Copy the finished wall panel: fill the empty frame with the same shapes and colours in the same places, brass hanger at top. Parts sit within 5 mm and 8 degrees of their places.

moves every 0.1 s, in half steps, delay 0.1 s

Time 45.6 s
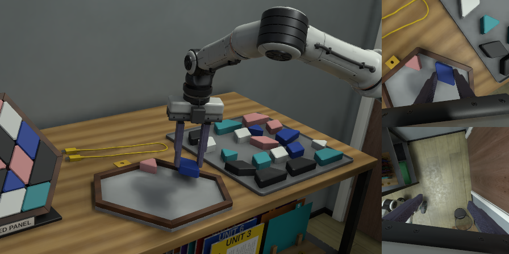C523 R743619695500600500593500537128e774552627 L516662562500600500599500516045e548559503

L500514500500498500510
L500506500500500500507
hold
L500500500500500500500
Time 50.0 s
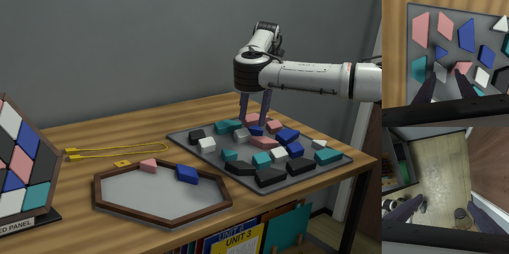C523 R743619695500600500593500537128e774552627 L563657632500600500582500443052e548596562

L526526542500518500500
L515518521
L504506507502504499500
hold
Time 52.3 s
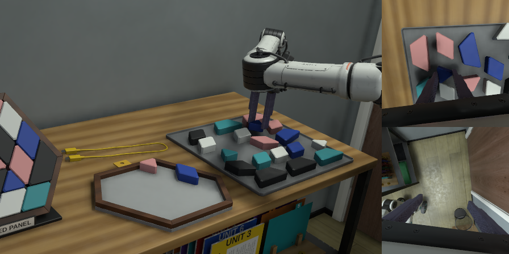C523 R743619695500600500593500537128e774552627 L571662645500600500572500430040e553598571

L471472438500482500500
L460484417498478499500
L455494405498476499500
L454498401498476499500
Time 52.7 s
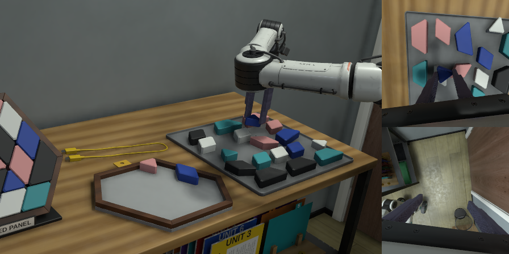C523 R743619695500600500593500537128e774552627 L565656632500600501580501440040e546596559

L454500401498476499500
L452500400498476499500
L452500400498478499500
L452500400498478499500
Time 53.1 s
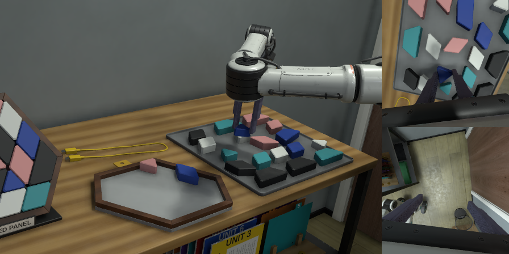C523 R743619695500600500593500537128e774552627 L554655610500600501590501456040e540594536

L454502401498476499500
L452500400500476500500
L452500400500476500500
L452500400500476500500
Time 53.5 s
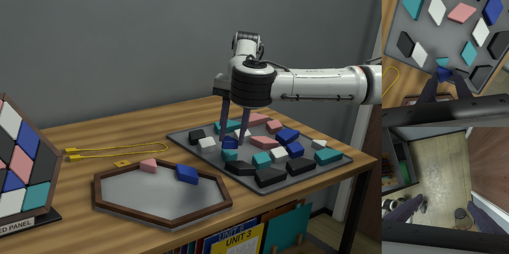C523 R743619695500600500593500537128e774552627 L543655588500600500596500473040e541588512

L454500401498478499500
L452500400498478499500e538470421
L452500400500476500500e542476428
L453502403500476500500
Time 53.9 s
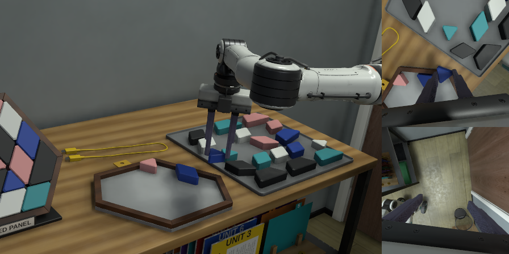C523 R743619695500600500593500537128e774552627 L533655565500600500600500491040e549580492

L455506405498476499500
L457510412498476499500
L467512431500480500500
L477514453499486502500
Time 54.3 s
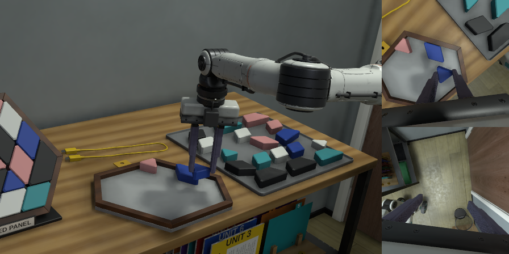C523 R743619695500600500593500537128e774552627 L523657545500600500600500510040e558574480

L490510477498492501500
hold
hold
hold
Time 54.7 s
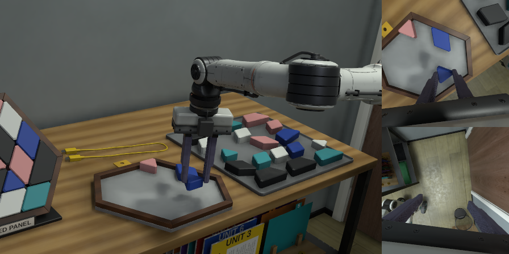C523 R743619695500600500593500537128e774552627 L520659538500600500599500516040e560573477

L500504500
L500512500
L500526500502498501500
L500536500
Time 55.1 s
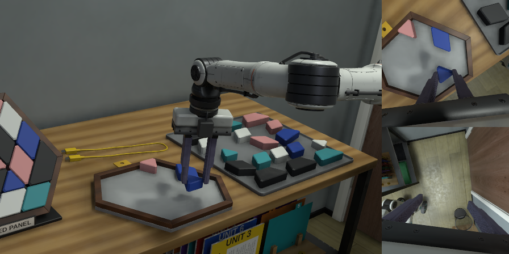C523 R743619695500600500593500537128e774552627 L520659538500600500599500516040e560573478

L498530499500500500500
L498520499500500500510
L500510500500500500507
hold
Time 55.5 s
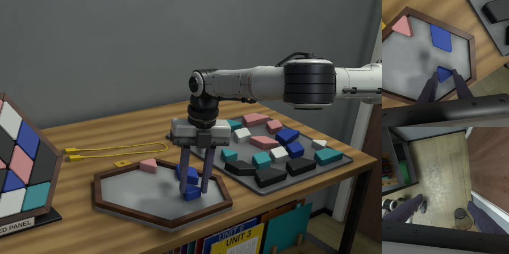C523 R743619695500600500593500537128e774552627 L520666538500600500599500517040e559574479

hold
L500496500
L500480500
L501464502e506502493
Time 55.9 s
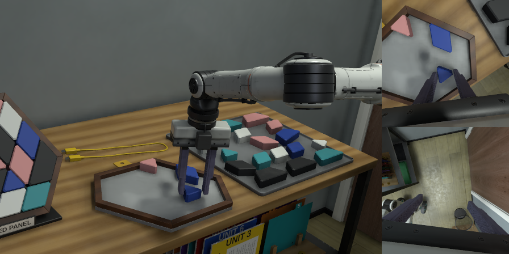C523 R743619695500600500593500537128e774552627 L520666538500600500599500517047e559574479

L504462518e501506498
L505468536500500500511e489508511
L508478562e470514534
L511488582e461522546
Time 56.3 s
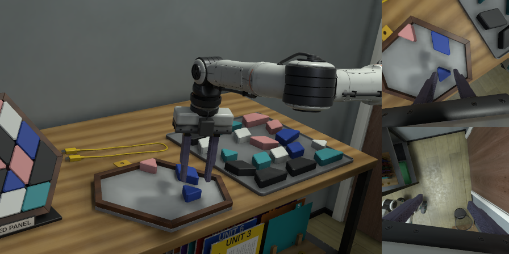C523 R743619695500600500593500537128e774552627 L520659542500600500599500517047e558574479

L512494594
L515498599
L515500599
L515500599500502500500
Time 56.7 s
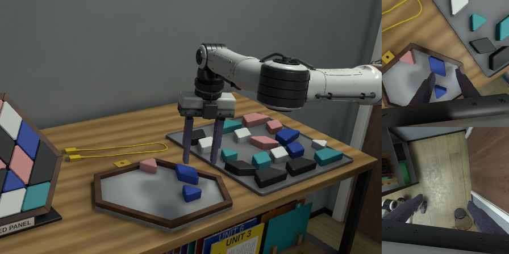C523 R743619695500600500593500537128e774552627 L523657562500600500598500517058e549580492

L515500599
L515500599
L515500599
L515502599
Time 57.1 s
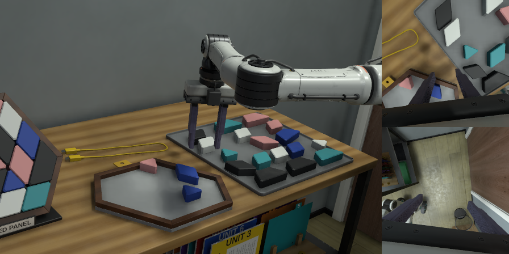C523 R743619695500600500593500537128e774552627 L527657584500600500599500516058e541587511

L514508595
L512516588
L509524569e502510563
L507526545e503506544
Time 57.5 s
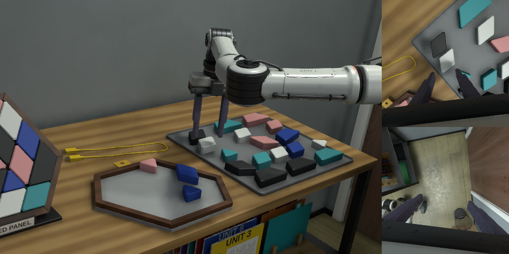C523 R743619695500600500593500537128e774552627 L530658603501600500599500517058e540593531

L503516521
L502506507
hold
hold
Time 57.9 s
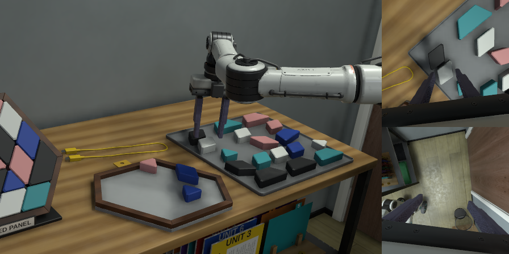C523 R743619695500600500593500537128e774552627 L531662611500600500599500517058e540594537

L499516496
L500528494
L501526496
L500516500
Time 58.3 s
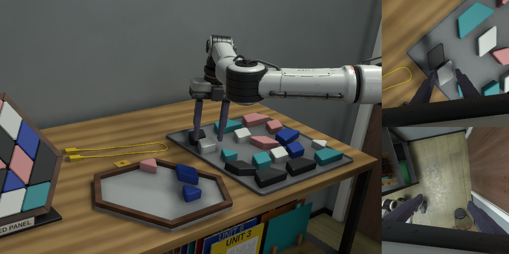C523 R743619695500600500593500537128e774552627 L531665611500600500599500516058e540595536

L500508500
hold
hold
L500500500500500500460
L500500500500500500460
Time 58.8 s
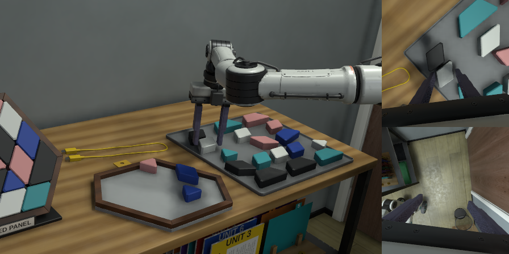C523 R743619695500600500593500537128e774552627 L531668611500600500599500516058e540596536

L500500500500500500460
L500500500500500500460
L500500500500500500490
L500500500500500500490
L500496500500500500490
L500476500
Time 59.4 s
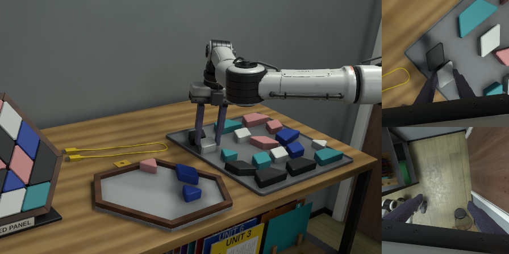C523 R743619695500600500593500537128e774552627 L531668611500600500599500516045e540596536

L501452498
L498448483
L497458464
L493472440
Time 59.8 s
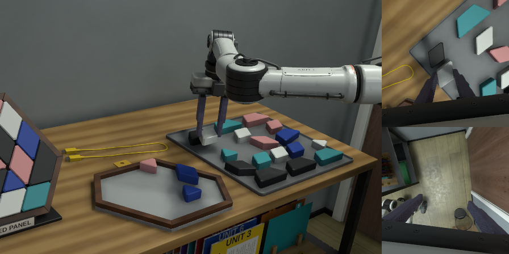C523 R743619695500600500593500537128e774552627 L531660609500600500599500516045e540593534

L490484421
L491492409
L490498404
L491500402
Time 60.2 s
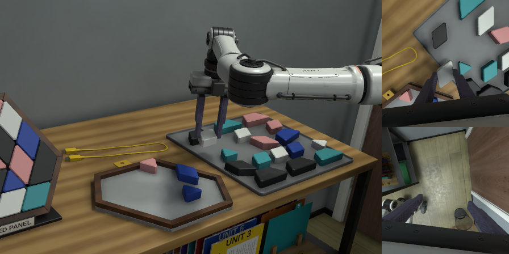C523 R743619695500600500593500537128e774552627 L529655593500600500599500516045e540589518

L491500402
L491500402
L489500402
L488500404
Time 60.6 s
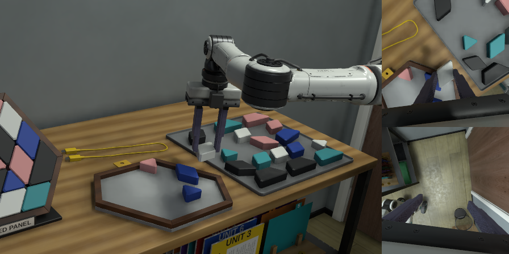C523 R743619695500600500593500537128e774552627 L527655571500600500599500516045e546582498

L491502402e546472427
L491500402e549478432
L490500404e552478437
L489504408e549476449
